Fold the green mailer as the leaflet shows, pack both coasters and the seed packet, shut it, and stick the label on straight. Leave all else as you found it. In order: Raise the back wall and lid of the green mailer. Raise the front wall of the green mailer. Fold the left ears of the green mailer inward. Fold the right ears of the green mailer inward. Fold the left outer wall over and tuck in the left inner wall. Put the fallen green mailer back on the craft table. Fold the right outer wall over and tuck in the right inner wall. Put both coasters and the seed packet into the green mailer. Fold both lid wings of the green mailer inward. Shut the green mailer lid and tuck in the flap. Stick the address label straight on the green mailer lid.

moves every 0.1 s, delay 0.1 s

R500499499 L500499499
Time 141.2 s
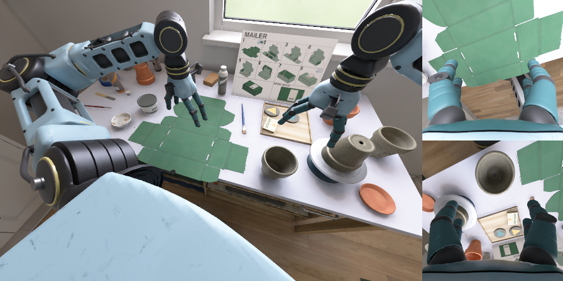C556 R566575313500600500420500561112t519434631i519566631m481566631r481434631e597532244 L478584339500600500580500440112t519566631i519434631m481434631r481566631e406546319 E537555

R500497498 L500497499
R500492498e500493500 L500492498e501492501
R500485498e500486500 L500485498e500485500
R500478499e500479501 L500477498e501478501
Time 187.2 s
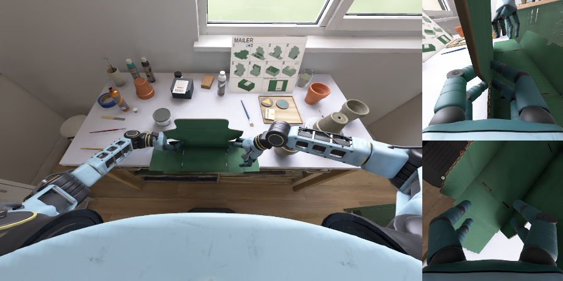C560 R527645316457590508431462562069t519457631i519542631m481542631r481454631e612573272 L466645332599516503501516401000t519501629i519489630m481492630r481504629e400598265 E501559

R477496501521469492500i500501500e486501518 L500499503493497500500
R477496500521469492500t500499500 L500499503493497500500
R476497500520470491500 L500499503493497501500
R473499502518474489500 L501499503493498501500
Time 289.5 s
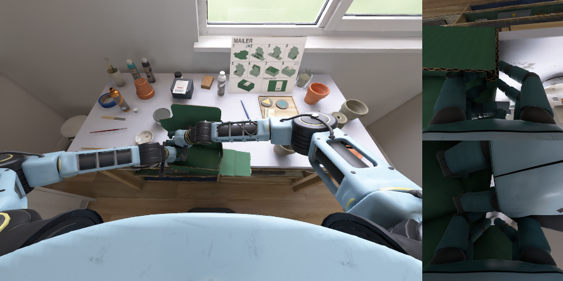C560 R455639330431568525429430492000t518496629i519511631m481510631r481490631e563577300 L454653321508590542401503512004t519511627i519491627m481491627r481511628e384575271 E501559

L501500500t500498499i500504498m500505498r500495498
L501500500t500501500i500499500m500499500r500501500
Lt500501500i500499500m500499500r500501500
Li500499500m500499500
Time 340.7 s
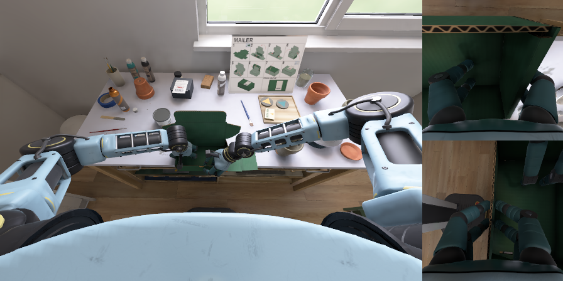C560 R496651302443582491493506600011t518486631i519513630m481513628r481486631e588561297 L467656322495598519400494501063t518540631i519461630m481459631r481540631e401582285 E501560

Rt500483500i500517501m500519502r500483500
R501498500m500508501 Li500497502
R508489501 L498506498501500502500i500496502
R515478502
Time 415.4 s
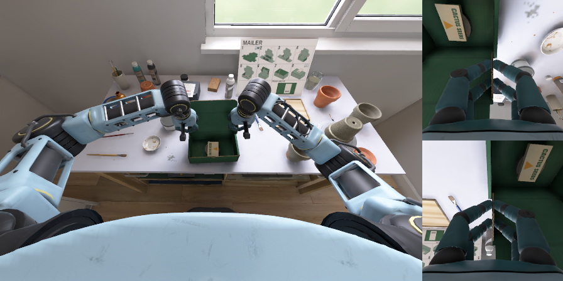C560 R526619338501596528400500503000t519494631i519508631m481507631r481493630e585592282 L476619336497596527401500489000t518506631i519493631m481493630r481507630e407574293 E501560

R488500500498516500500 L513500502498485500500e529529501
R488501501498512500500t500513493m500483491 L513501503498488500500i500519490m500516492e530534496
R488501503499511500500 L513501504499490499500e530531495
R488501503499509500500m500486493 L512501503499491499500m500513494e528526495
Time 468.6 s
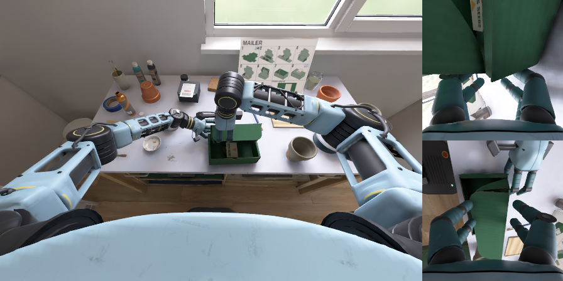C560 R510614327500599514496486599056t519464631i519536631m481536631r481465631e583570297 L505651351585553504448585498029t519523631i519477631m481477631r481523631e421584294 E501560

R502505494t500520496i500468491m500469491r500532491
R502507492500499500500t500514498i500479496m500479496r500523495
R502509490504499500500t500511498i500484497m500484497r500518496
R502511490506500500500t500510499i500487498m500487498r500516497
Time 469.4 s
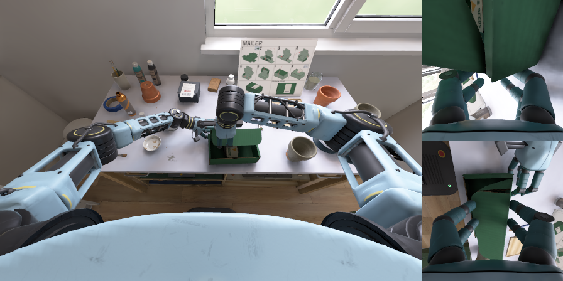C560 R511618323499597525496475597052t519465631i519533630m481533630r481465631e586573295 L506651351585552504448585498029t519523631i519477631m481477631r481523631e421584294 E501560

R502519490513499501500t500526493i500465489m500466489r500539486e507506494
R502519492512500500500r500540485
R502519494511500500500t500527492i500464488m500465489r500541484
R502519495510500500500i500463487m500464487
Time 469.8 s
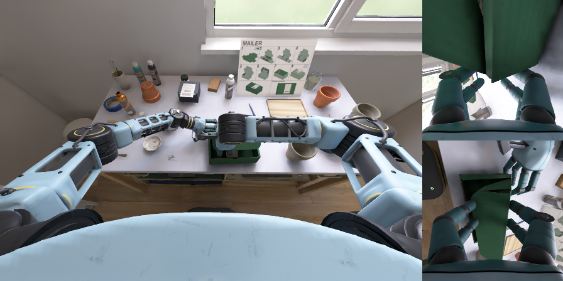C560 R511623320499590544496456590051t519465631i519532630m481532630r481465631e588575293 L506651351585552504448585498029t519523631i519477631m481477631r481523631e421584295 E501560

R502519495509499500500
R502518496508499500500
R502516497507500500500
R502516498506500500500
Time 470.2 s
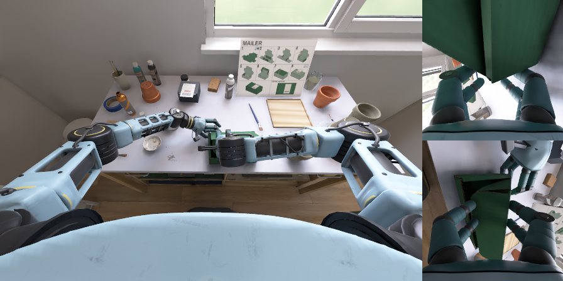C560 R511627318498582557496443582051t519465631i519532629m481532629r481465631e588578292 L505651352585553504448585498029t519523631i519477631m481477631r481523631e421584295 E501560

R502514499504500500500
Li500499500
R501508502
hold
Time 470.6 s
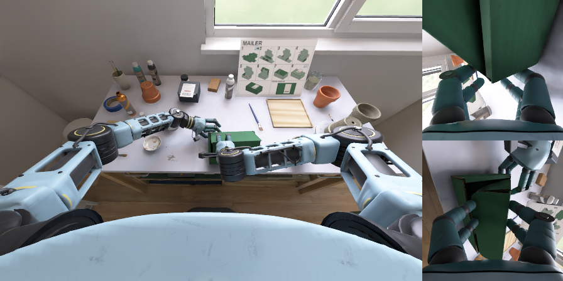C560 R511629316497577564496436577051t519465631i519532629m481532629r481465631e588580291 L505651352585553504448585498029t519523631i519477631m481477631r481523631e421584295 E501560

hold
hold
R501505503494500500500t500516497i500479495m500479495r500525494 L501500499497501500500
R501504503493500500500t500501500i500498500m500498500r500502500 L502501500494501500500
R501504503492500499500i500499500m500499500r500501500 L502501500492502500500
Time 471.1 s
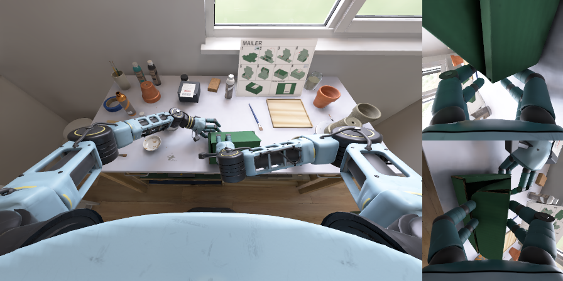C560 R511629316497578563496437578051t519465631i519532629m481532629r481465631e588580291 L505651352585553503447585496029t519523631i519477631m481477631r481523631e423584295 E501560

R501503503492500499500t500504500i500497502m500497502r500506500 L503501500492502500500
R501499502491500500500t500513498i500484498m500484498r500520496 L502501499493501500500
R501497502491500500500t500521495i500470492m500471492r500533491 L502500499494501500500
R500496503490500500500t500526492i500463485m500463485r500539484 L502500499494501500500
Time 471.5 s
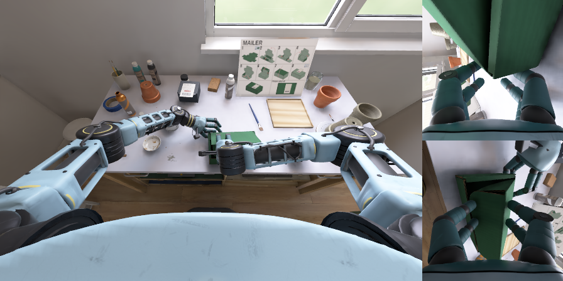C560 R511630316498584555496445584040t519471630i519527630m481527630r481471630e588579290 L506651351585552496447584489030t519523631i519477631m481477631r481523631e427584295 E501560

R500496503491500499500t500513496i500477491m500477491r500523491 L501500499495501500500
R500497503494500500500t500507499i500487496m500488497r500515495
R500499503t500502501i500495500m500496500r500507499
R500501503t500501500i500499500m500499500r500503500e500496502
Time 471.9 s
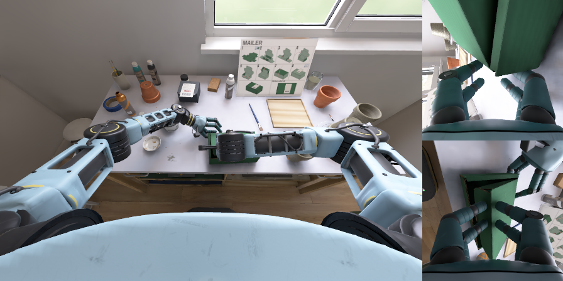C560 R511628317498589546496454589012t519483627i519512626m481511626r481484628e588578291 L506651351585552492447584485030t519523631i519477631m481477631r481523631e430584296 E501560

R500502505501499500500t500500499i500501499m500501499r500501499 L501499499
R500502506t500500499i500502499m500502499r500500499
R500502506502500500500t500500499
hold
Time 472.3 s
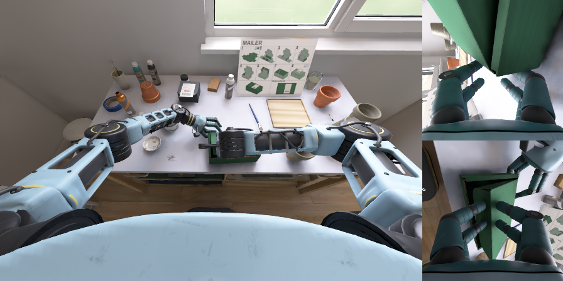C560 R511628318498589546495454589015t519482627i519513626m481513626r481481628e588576292 L506651352585552492447584486031t518524631i519477631m481477631r481523631e430584296 E501560

hold
Rt500501500 Lt501499500
Rr500502500
Rt500502500
R500502502 Lt501498500
R500504500503500500500r500503500
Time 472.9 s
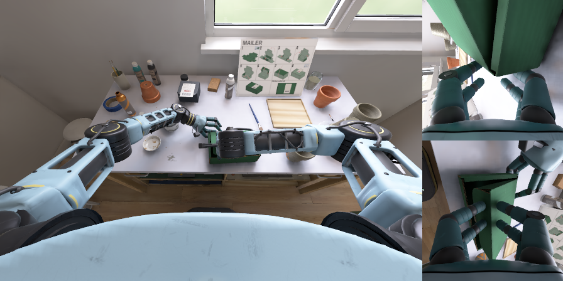C560 R511629319498588547495453588016t519482627i519514626m481514626r481481627e588576291 L506651352585552492447584486031t519524631i519477631m481477631r481523631e430584296 E501560

R500507499505500500500
R500508498506500500500
R500509497506500501500m500499500r500503499
R500509497506500501500i500499500
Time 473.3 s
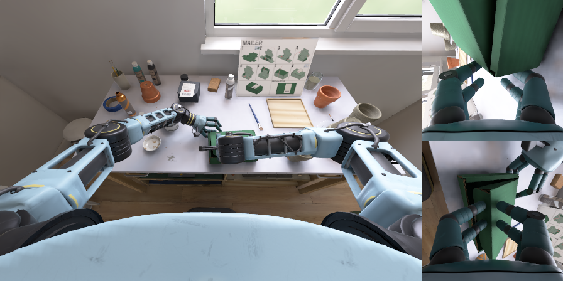C560 R511631318498586551495449586016t519482627i519514626m481514626r481482627e588578291 L506651352585552492447584486030t519523631i519477631m481477631r481523631e430584296 E501560

R500509498506500501500t500502499
R500509498506500500500 Lt500498500
R500509498t500503500i500499500m500499500r500504500
R500507497494500499500t500503500
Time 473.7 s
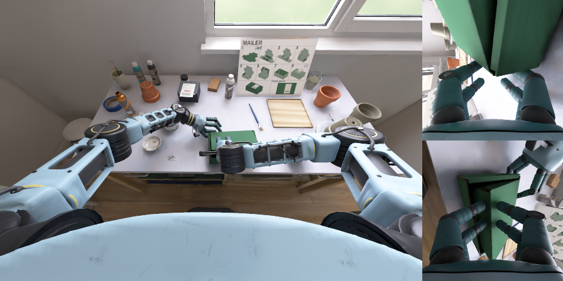C560 R511634316498583556495443582016t519482626i519514626m481513626r481482627e588580290 L506651352585552492447584486030t518523631i519477631m481477631r481523631e430584296 E501560

R500504496482500499500t500495505i500511505m500511506r500496504
R500501495473501499500t500494505i500513506m500513506r500495504 Lt501498500
R500500494471501499500t500491505i500516506m500517506r500493504e497492506
R500501493476500499500t500494502i500511503m500512503r500494502
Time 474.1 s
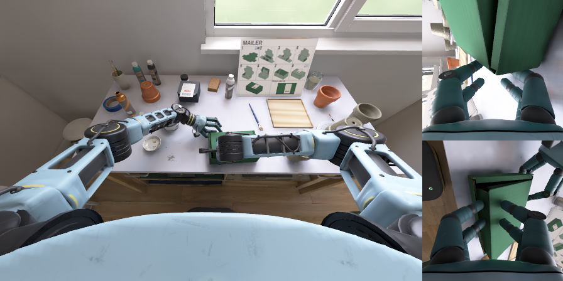C560 R511635314499595532495468595033t519476632i519525631m481525631r481477631e588579290 L506651351585552492447584486029t519522631i519477631m481477631r481523631e430584296 E501560

R500504494482500499500t500495499i500509501m500511501r500494500 L500499498
R500507495487500500500i500506500
R500508495489500500500i500505500m500505500r500497499 Lt500500499
R500508496491500500500i500503499m500500499
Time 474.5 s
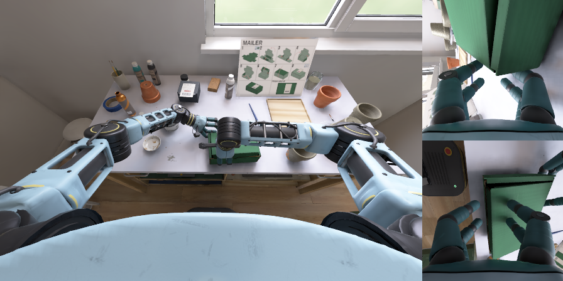C560 R511637312500599513495487599046t519471631i519533632m481534632r481471631e586579291 L506651351585552492447584485029t519522631i519477631m481477631r481523631e430584296 E501560

R500508497493500500500t500499500m500497499
R500508498494500500500i500500499m500496499r500499500
R500508498494500499500i500498499m500495499 Lt500501500
Ri500496500m500495499
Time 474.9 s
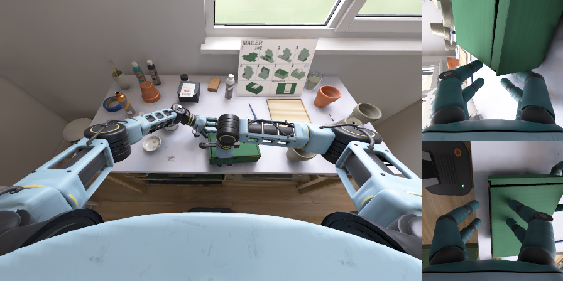C560 R511640311500600505495495600047t519470631i519534631m481533631r481471631e585580291 L506651351585552492447584485029t519522631i519477631m481477631r481523631e430584296 E501560

R500503498498500500500m500495499
R500501499i500496500
Ri500496500m500499500 Lt500501501
Ri500496500m500501501
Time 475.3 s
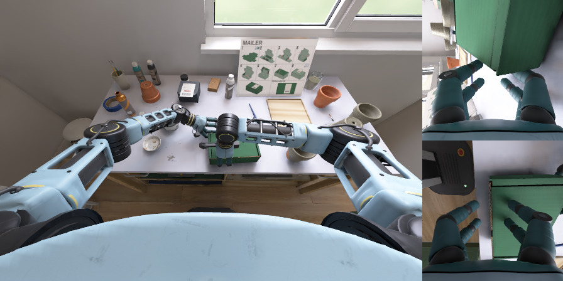C560 R511641311500600503495497600045t519470631i519532631m481529631r481470631e585580291 L506651351585552492447584485030t519523631i519477631m481477631r481523631e430584296 E501560

R500499499i500496500
R500493499m500501500 L498497504
R502485500t500505500i500493500m500495500r500505500 L496492508t500498500i500503500m500503500r500497500
R510473503500503500500t500503499i500495499m500494499r500505499 L491475510t500495499i500506499m500506499r500494499
R521465507500508500500t500511498i500484496m500482496r500517496 L485458509t500489497i500514496m500514496r500486496
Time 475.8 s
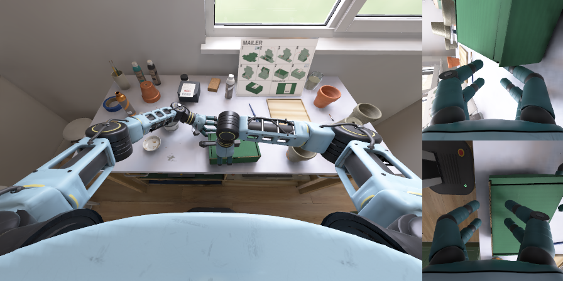C560 R512636311500600503496497600036t519473631i519526631m481527631r481473631e586578291 L505648354585552492447584485026t519521631i519479631m481479631r481521631e430582297 E501560

R534467513499513500500t500504500i500494499m500494499r500506499 L479447505t500497499i500504499m500503499r500497499
R544475516499516500500t500510498i500486496m500487496r500514496 L477445502500499499500t500502501i500498501m500497501r500503501
R550481518499518500500t500496501i500507502m500507502r500494502e533483484 L476455505502491498500
R553483519499519499500 L475469512504482498500m500496502
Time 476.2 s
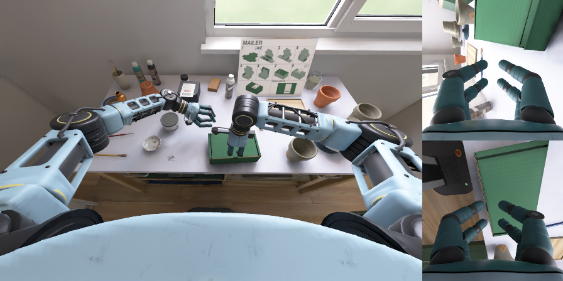C560 R527626317500600502515498599018t519481629i519515629m481516629r481484629e598573287 L497630356585552496448584484021t519519631i519482630m481482630r481518630e414572297 E501560

R552483520499520499500 L475483520506475497500
R550484520499521500500r500495501 L475491524507471497500
R544487520499524500500 L476495526508469496500
R538490520500528500500 L476496527508468497500
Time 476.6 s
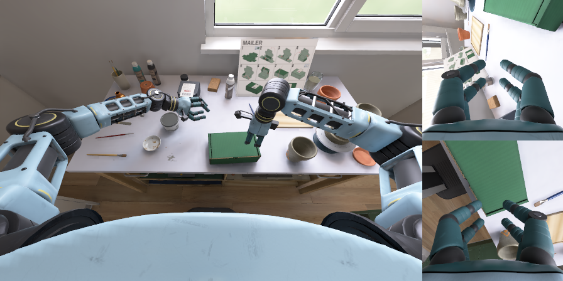C560 R545620325500600501540500592034t519475631i519525631m481525631r481476631e607568280 L488626366582548529458587475023t519520631i519481631m481480631r481520631e402570291 E501560

R533493519500530499500 L476497528508468497500
R531495519500531499500 L476498527508468497500
R530495519500532499500 L476501527509467497500
R528495517501530500500 L478505526509467497500
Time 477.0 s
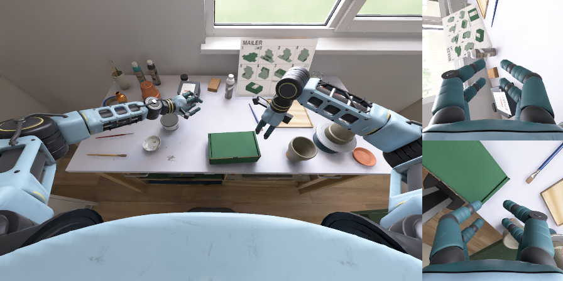C560 R557618332500600500572500569034t519475631i519525631m481525631r481475631e610566277 L479625377565541564473591469023t519520631i519481631m481480631r481520631e399569289 E501560

R520496511501520500500 L479510525509467497500
R510498505 L479515524508467497500
L479518523508467497500
L479520523508467498500
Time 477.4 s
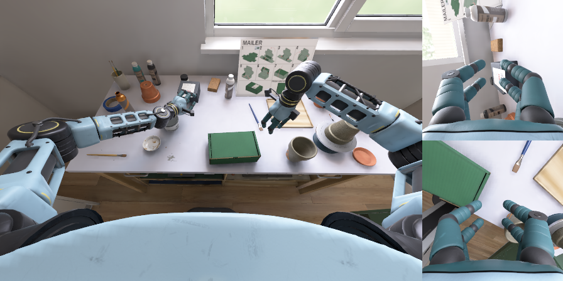C560 R562617335500600500583500555034t519475631i519525631m481525631r481475631e611566276 L471629387536531588489595471023t519520631i519481631m481480631r481520631e404576290 E501560

L481527523507473498500
L485533521505480499500
L491526513503488499500
L496514505
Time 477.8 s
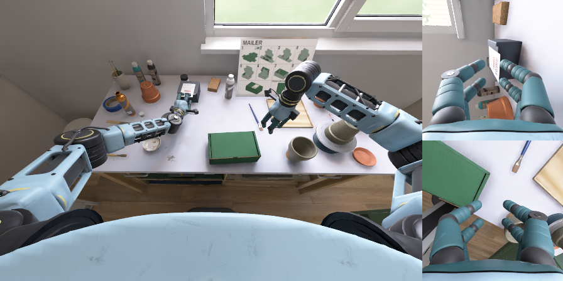C560 R562617335500600501583499556034t519475631i519525631m481525631r481475631e611566276 L465639395511524596498597476023t519520631i519481631m481480631r481520631e417586291 E501560

hold
hold
hold
hold
hold
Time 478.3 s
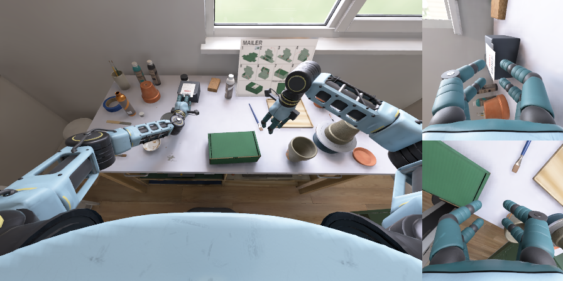C560 R562617335500600501583499556034t519475631i519525631m481525631r481475631e611566276 L464640396510524597498597476023t519520631i519481631m481480631r481520631e418587291 E501560

hold
L500500499
hold
hold
L500499499
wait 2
L501501510
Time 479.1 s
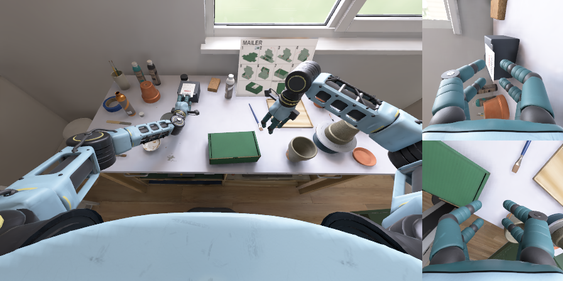C560 R562617335500600501583499556034t519475631i519525631m481525631r481475631e611566276 L465640396510524597498597476023t519520631i519481631m481480631r481520631e419587291 E501560

L502504519
L502504521
L501503516
L501502512
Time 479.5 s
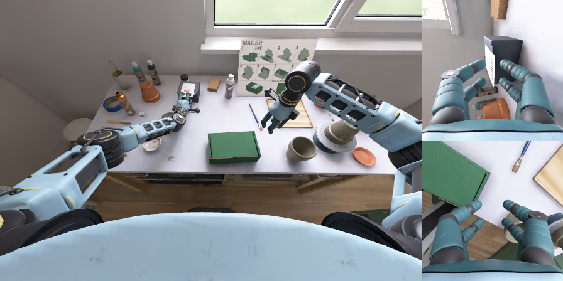C560 R562617335500600501583499556034t519475631i519525631m481525631r481475631e611566276 L465641402510524597498597476023t519520631i519481631m481480631r481520631e427588293 E501560

L500502510
L500501506
L500500502
hold
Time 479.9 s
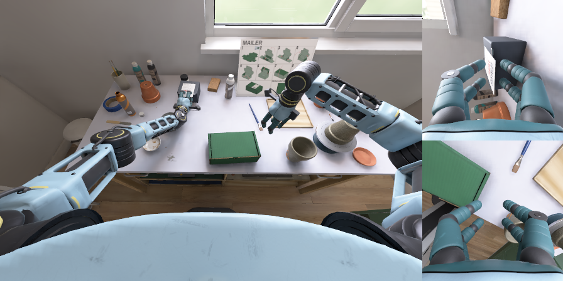C560 R562617335500600501583499556034t519475631i519525631m481525631r481475631e611566276 L465642406510524597498597476023t519520631i519481631m481480631r481520631e432588294 E501560

hold
hold
Lt500494500i500505500m500505500r500496500
hold
Lt500494500i500505500m500505500r500496500
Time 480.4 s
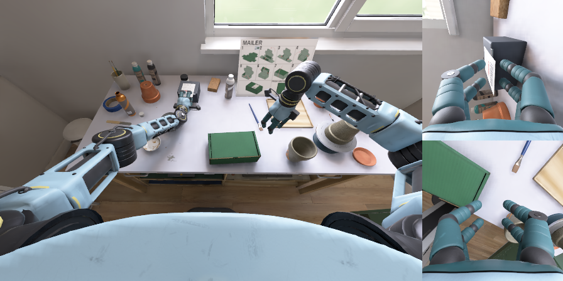C560 R562617335500600501583499556034t519475631i519525631m481525631r481475631e611566276 L466642406510524597498597476019t519517631i519482631m481482631r481519631e433588294 E501560

Lt500494500i500505500m500505500r500496500
Lt500494500i500505500m500505500r500496500
Lt500494500i500505500m500505500r500496500
Lt500494500i500505500m500505500r500496500
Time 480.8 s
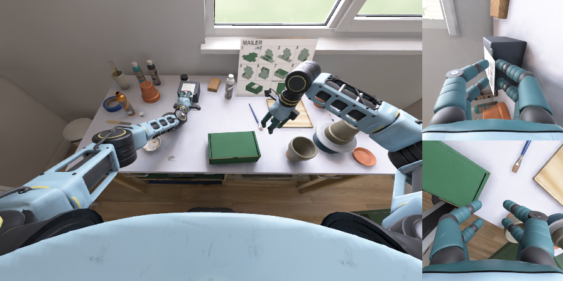C560 R562617335500600501583499556034t519475631i519525631m481525631r481475631e611566276 L466642406510524597498597476005t519510632i519488631m481488631r481514631e433588294 E501560

Lt500495500i500505500m500505500r500496500
Li500505500m500505500r500496500
Li500500499m500505500r500496501e503496503
Li500500499m500501499r500496500
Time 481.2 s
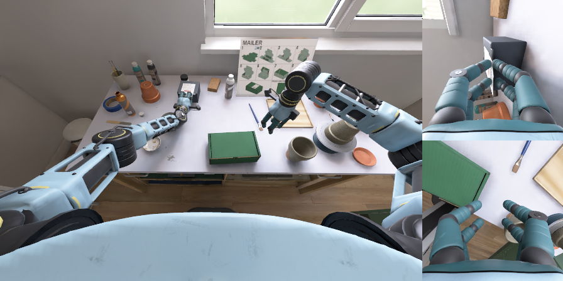C560 R562617335500600501583499556034t519475631i519525631m481525631r481475631e611566276 L466642406510524597498597476000t519506632i519491632m481492632r481510631e433588294 E501560

L500498499r500495500e502492505
Re499497502 L499492498t500496498i500506498m500505498r500497498e493492504
L499483495t500493497i500511496m500511496r500493497
L498470488i500511496m500512496r500494497
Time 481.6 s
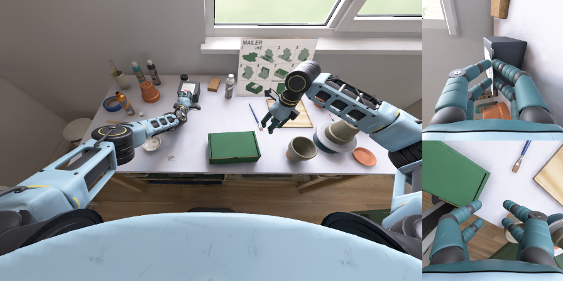C560 R562617335500600500583499556034t519475631i519525631m481525631r481475631e611565276 L466641405510524597498597476000t519505632i519491631m481493631r481507631e430584295 E501560

L498459479t500493497m500510496
L498456469r500493497
L502462461i500509497m500508497e458480493
L513474457500499500500m500508496
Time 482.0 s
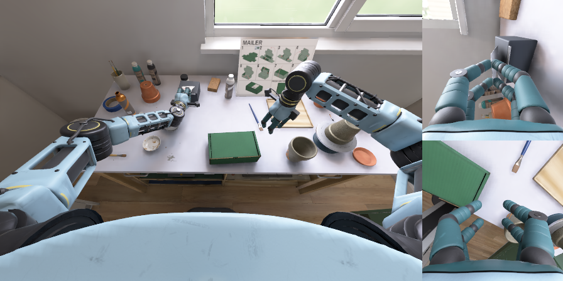C560 R562617335500600501583499556034t519475631i519525631m481525631r481475631e611565276 L465628398509524597498597476000t519504632i519492631m481495631r481507631e413577294 E501560

L524487456
L533496457501498500500
L536499457501497500500e511510500
L538499457e516511502
